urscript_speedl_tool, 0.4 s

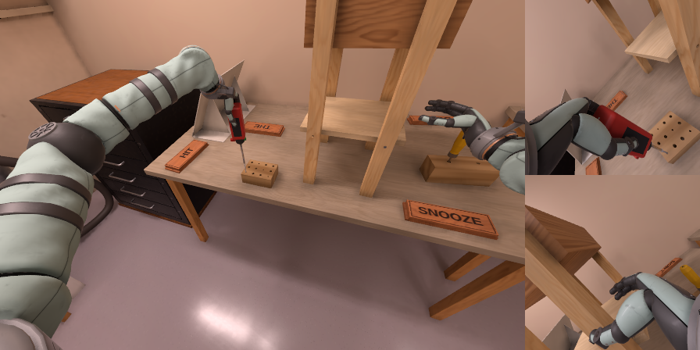R 360 245 440, -76 0 65, 65 0 76, 61, tips 12 3 104, 18 76 105, 3 76 105. L -112 300 583, 0 100 0, -35 0 -94, 33, tips 27 -16 104, 16 -64 106, 3 -60 105. Base. Head 21 31. Camera 1289, -6 68 73, 100 8 0

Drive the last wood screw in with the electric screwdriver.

speedl(in_tool([0.000, 0.000, 0.000, 0.00, 0.00, 0.00]), a=5) # right
rq_move(62) # right
set_thumb([0.000, 0.000, 0.000]) # right
set_index([0.000, 0.000, 0.000]) # right
set_middle([0.000, 0.000, 0.000]) # right
speedl(in_tool([0.000, -0.001, -0.052, 0.00, 0.00, 0.00]), a=5) # left
rq_move(198) # left
set_thumb([0.000, 0.000, 0.000]) # left
set_index([0.000, 0.000, 0.000]) # left
set_middle([0.000, 0.000, 0.000]) # left
set_base([0.000, 0.000, 0.000])
set_head([0.00, 0.00])
